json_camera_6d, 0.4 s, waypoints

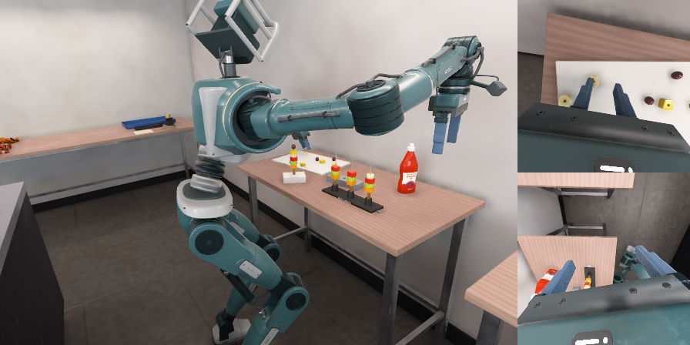R 456 -72 743, 5 94 34, -69 28 -66, 110. L 263 -143 1686, 43 77 48, 45 28 -85, 36. Base. Camera 518, -6 -94 -34
{"right": {"position": [0.456, -0.072, 0.743], "rotation": [0.718, 0.203, -0.665, -0.694, 0.283, -0.662], "gripper": 0.110}, "left": {"position": [0.263, -0.143, 1.686], "rotation": [0.781, -0.580, 0.230, 0.454, 0.277, -0.847], "gripper": 0.036}, "base": [0.000, 0.000, 0.000]}

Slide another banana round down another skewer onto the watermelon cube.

{"right": {"position": [0.456, -0.072, 0.743], "rotation": [0.718, 0.203, -0.665, -0.694, 0.283, -0.663], "gripper": 0.110}, "left": {"position": [0.260, -0.141, 1.708], "rotation": [0.782, -0.581, 0.225, 0.452, 0.279, -0.847], "gripper": 0.036}, "base": [0.000, 0.000, 0.000]}
